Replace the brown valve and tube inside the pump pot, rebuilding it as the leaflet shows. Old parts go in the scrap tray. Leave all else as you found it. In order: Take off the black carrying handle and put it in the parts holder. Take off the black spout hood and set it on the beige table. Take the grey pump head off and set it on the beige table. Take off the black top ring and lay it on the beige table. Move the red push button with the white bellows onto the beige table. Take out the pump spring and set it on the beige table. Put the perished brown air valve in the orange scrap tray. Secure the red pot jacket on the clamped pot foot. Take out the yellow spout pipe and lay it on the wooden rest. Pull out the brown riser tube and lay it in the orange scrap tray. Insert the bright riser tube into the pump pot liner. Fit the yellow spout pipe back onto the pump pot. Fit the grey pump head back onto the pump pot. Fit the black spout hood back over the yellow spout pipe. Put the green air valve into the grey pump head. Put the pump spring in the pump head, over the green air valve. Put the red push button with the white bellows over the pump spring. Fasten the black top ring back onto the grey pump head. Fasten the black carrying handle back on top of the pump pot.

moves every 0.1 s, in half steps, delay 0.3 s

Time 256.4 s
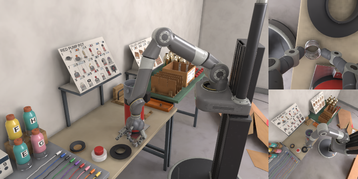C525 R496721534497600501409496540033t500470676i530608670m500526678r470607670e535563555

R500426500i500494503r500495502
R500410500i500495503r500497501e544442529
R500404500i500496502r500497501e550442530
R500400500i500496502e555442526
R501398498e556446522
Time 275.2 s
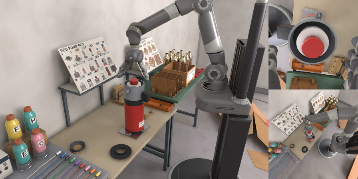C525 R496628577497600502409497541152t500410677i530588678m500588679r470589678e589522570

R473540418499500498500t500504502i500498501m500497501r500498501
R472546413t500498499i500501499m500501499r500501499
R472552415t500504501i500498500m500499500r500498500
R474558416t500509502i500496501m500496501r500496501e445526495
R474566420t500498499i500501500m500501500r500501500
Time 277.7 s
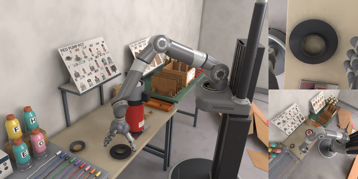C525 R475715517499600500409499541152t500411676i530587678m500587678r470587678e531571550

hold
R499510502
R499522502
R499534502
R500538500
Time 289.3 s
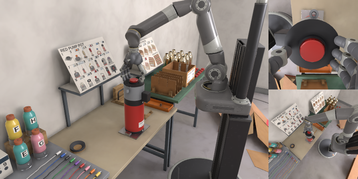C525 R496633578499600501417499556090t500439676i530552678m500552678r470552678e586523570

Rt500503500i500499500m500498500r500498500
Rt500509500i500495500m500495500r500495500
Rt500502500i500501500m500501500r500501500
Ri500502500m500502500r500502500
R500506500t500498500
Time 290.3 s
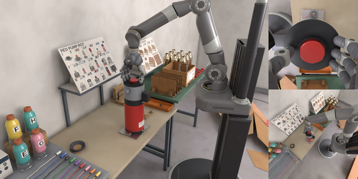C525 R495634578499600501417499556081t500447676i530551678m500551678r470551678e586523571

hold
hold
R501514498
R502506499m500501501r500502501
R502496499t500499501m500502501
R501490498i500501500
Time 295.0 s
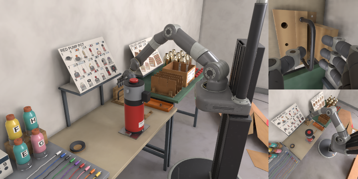C525 R473696687458587527427450547030t500472675i530526679m500525678r470525678e561570624

R493514504
R490522506
R490526506
R490522506
R493516504
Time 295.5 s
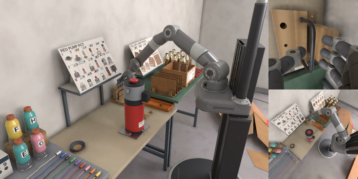C525 R472699688458587527427451547030t500472675i530526679m500525678r470525678e560573625

hold
R500502500
hold
Rt500503501i500495500m500496500r500495500
Rt500504501i500494500m500495500r500494500
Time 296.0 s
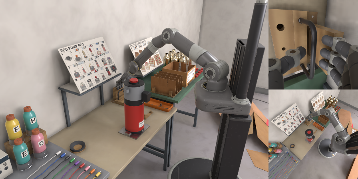C525 R471703689458587527427450547030t500472675i530526679m500525678r470525678e558576626

Ri500494500m500495500r500494500
Rt500506500i500494500m500495500r500494500
Rt500506500i500494500m500495500r500494500
Rt500506500i500494500m500495500r500494500
Rt500506500i500495500m500495500
Rt500501499i500498499m500499499r500499499
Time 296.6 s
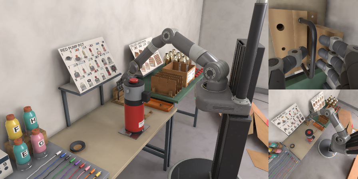C525 R471703689458587527427450547019t500477676i530518679m500519678r470518678e558576626

Rt500511495i500494497m500495498r500494497
Rt500520490i500489495m500491496r500489495
Rt500525487i500487494m500488495r500486494
Rt500526487i500485494m500487495r500485494
Rt500526487m500487495r500484494
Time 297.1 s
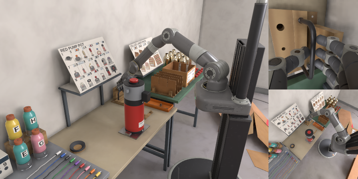C525 R471703689458587527427450547008t500483675i530513678m500514677r470514678e558576626

Ri500485494
hold
R500498500
R500488500
R500476500
R501470498
R502470499
R511464499
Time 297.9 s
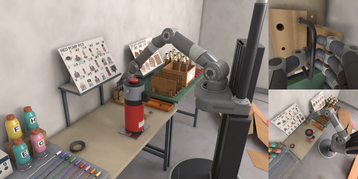C525 R470701689458587527427450547006t500484675i530513678m500513677r470513678e559575626

R522456496
R536438491
R543420487
R545410479
R545408473
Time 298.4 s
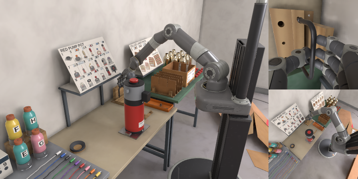C525 R474690688458587527427450547006t500484675i530513678m500513677r470513678e564564623

R539408463
R535408456
R531410448
R527414441
R520420435
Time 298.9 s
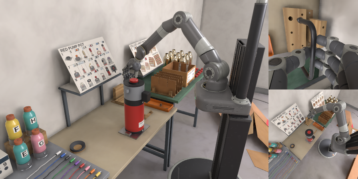C525 R486666680458586527427450547006t500484675i530513678m500513677r470513678e578543612

R514422429
R509426422
R506428419
R505432416
R503434416498502499500
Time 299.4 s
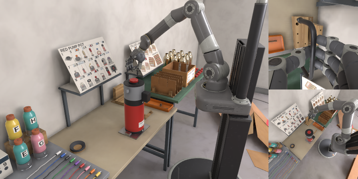C525 R492643663458586527428450547006t500484675i530513678m500513677r470513678e589528593

R502438411
R502440409
R503444407
R503448405499500498500t500525488m500487494
R502454403
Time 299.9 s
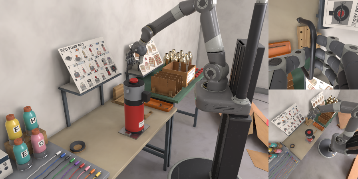C525 R493625639458586527428450548006t500484675i530513678m500513677r470513678e599520574

R503458401
R503462399
R504466397
R502470395
R504474397
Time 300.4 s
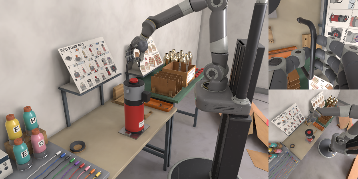C525 R494612613458587527428450548006t500484675i530513678m500513677r470512678e610518561

R504476397498502499500
R505486400
R502518419
R501550444
R499556473
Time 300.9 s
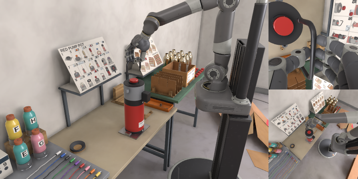C525 R494604584458587527428450549006t500484675i530513678m500513677r470512678e618517554

R500548492
R502534499
R502526499
R500514500
hold
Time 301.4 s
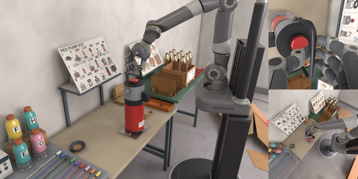C525 R494616574459587527428451549006t500484675i530513678m500513677r470512678e614517556

hold
hold
hold
hold
hold
hold
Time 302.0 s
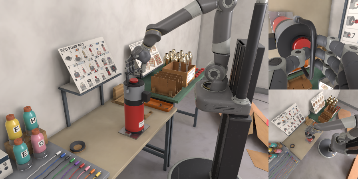C525 R494618574459587527428451549006t500484675i530513678m500513677r470512678e613517556

R498502501502500501500
R498506501
R498510501504498501500
R499510502
R500510500
R500510500
R500510500
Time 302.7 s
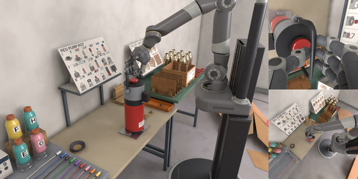C525 R494620574458586529428449547006t500484675i530513678m500513677r470512678e612517556

R500510500
R500510500
R500508500
R502506501
hold
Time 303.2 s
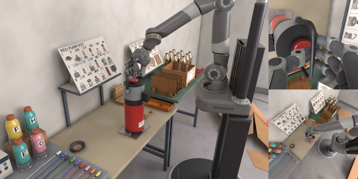C525 R494623574458586529428449547006t500484675i530513678m500513677r470512678e611518557

hold
Rt500524489i500486494m500486494r500485493
hold
Rt500515494i500491497m500492497r500491497
Rt500503499i500498500m500499500r500498500
Rt500499500i500501500m500501500r500501500
Rt500498500i500502500m500502500r500502500
Rt500497499i500503499m500503499r500504499
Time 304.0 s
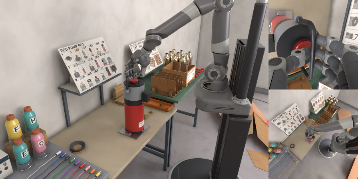C525 R494623574458586529428449547009t500482675i530514678m500514677r470513678e610518557

Rt500495500i500508500m500506500r500508500
Rt500493500i500507500m500506501
Rt500495500m500505501
Rt500498501
Rm500502500r500501500
R501498498
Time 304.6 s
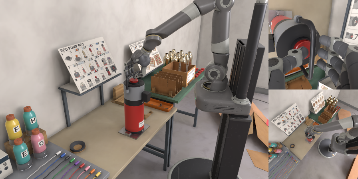C525 R494623574458586529428449547022t500475675i530522678m500520678r470521678e610518557

R505490495
R510480494498504499500t500494500i500507500m500507500r500507500
R512474493496512499500t500487500i500513500m500513500r500513500
R509476496490524497500r500512500
R504484501487538496500
R498492506483550495500
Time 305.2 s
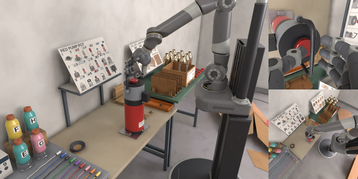C525 R496620573459587529430450551035t500470676i530528678m500528678r470528678e613517556

R496496507481554495500
R496498507481554495500
R496498507480554497500
R496496507480554497500
R497496510481554495500e463506529
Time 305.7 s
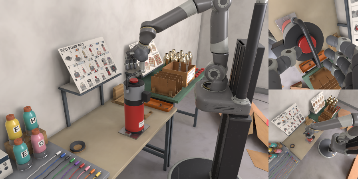C525 R496617574476593529460463584050t500462676i530535678m500535678r470535678e605518560

R497498510481556495500
R497498512480556497500
R498498508480554497500
R500496508480554497500
R497498510480550497500
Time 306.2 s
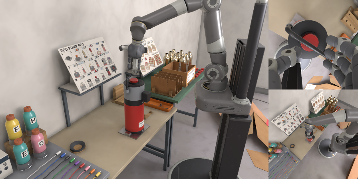C525 R496616576492598519509482598050t500462676i530535678m500535678r470535678e596520567

R497498510483544495500
R498500506487536496500
R499506504492522498500
R501510502496512499500
R502514501
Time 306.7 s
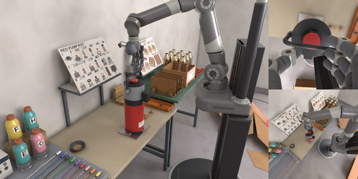C525 R496616578501600503551497586050t500462676i530535678m500535678r470535678e591522571

R500516500
R500516500
R499518502
R501518502
R502514501
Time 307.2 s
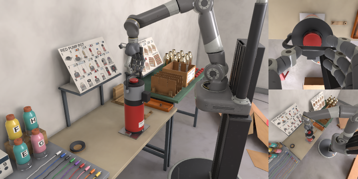C525 R496619578501600501556499583050t500462676i530535678m500535678r470535678e590522572

R499506502m500500501
R499498502
R499492502
R500488500
hold
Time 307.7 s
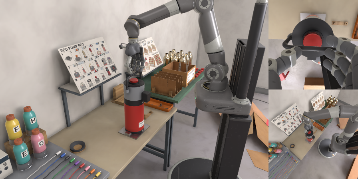C525 R496619578501600501556499583050t500462676i530535678m500536678r470535678e590522572

hold
hold
R500486500t500494500i500507500m500506500r500507500
R501470502t500486500i500515500m500515500r500515500
R510452509500502500500t500481500i500519500m500519500r500519500
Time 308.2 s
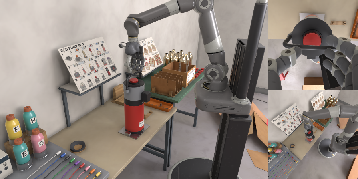C525 R496617578501600502556498583051t500462676i530535678m500536679r470535678e590522572

R521442520500506500500
R542450543499512502500
R560468562498518499500
R571482574498520499500
R572490576500520500500
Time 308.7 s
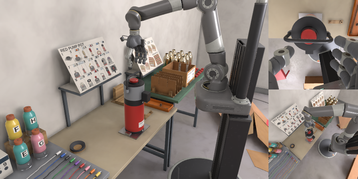C525 R501605583500600502560498580088t500444676i530554678m500554679r470555678e597520568

R573492574500520500500
R573490574498520499500
R568492571498520499500
R561494565501518498500
R543494545501512498500
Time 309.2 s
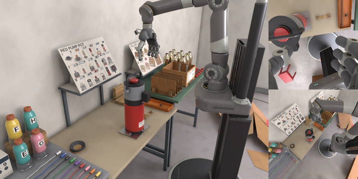C525 R521601603499600500574501567089t500443676i530555678m500555679r470555678e610517562

R526496526501508498500
R511498513
hold
R500500500
hold
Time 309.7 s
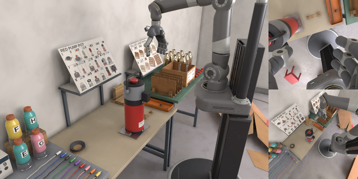C525 R532600614500600500581500559090t500442676i530555678m500555679r470555678e613517560

hold
hold
hold
hold
hold
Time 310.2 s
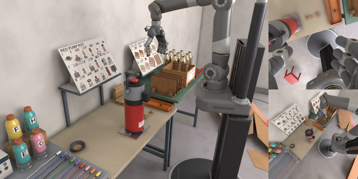C525 R532600614500600500581500559090t500442676i530555678m500555679r470555678e613517560

hold
hold
hold
hold
hold
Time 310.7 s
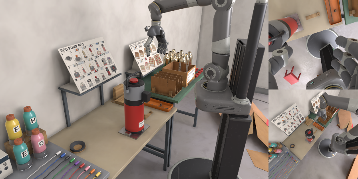C525 R532600614500600500581500559090t500442676i530555678m500555679r470555678e613517560

done
